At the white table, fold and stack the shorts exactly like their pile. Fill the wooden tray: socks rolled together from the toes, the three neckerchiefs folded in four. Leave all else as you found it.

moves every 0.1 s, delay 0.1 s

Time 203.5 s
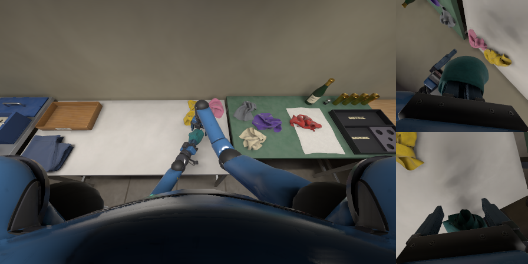C560 R503693359496599490591500458090e535633291 L499686348542515589425562525018e439648229 E500560

L502501505
L503500505
L503500506
L503501506
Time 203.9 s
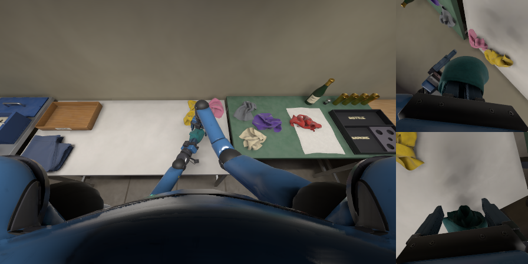C560 R503693359496599490591500458090e535633291 L500686351542515589425562525018e441649232 E500560

L502501505
L502500504
hold
hold
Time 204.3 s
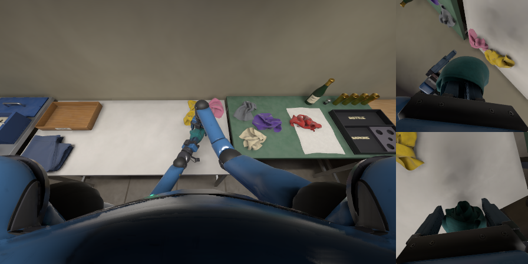C560 R503693359496599490591500458090e535633291 L501686353542515589425562525019e442649234 E500560

hold
hold
hold
hold
